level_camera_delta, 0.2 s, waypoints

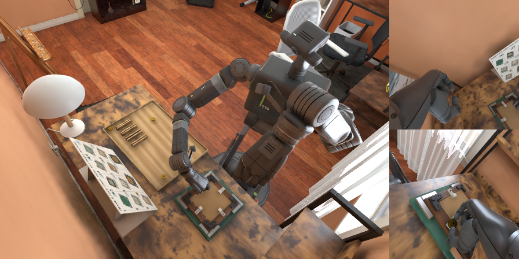R 112 1089 448, 0 100 0, 90 0 -43, 9, tips 17 29 106, 18 64 107, 7 43 67, -10 40 60, -21 40 54. L 174 524 259, 0 100 0, 75 0 66, 6, tips 17 -32 106, 18 -62 108, 6 -43 74, -10 -41 66, -22 -39 59. Base. Camera 1145, 7 81 59, 100 -8 0

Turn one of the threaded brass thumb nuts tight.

R499501502500557500491t501506497i502491496m500500497r500501498l500501498 L499500501500500500499t500500501i500500500m500500500r500500500l500500500 B500500500
